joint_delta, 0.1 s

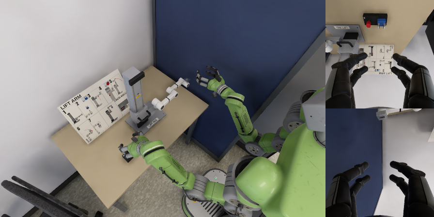R joints -11 -10 23 129 -4 -70 -56, 585 -193 1098, 98 -17 -10, 17 98 0, 48, tips 18 -32 146, 18 32 147, -18 32 147, -18 -32 147. L joints 29 -16 68 94 144 136 26, 517 362 1038, 65 6 -76, -10 100 0, 58, tips 18 37 146, 18 -37 147, -18 -37 147, -18 37 147. Torso joints 645. Base. Camera 165 486 1860, 41 -37 -83, -65 -76 2

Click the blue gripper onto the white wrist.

R501504504501506490499499i500500500m500500500r500500500 L499501508494495507496501t500500500i500500500m500500500r500500500 T474 B500500500
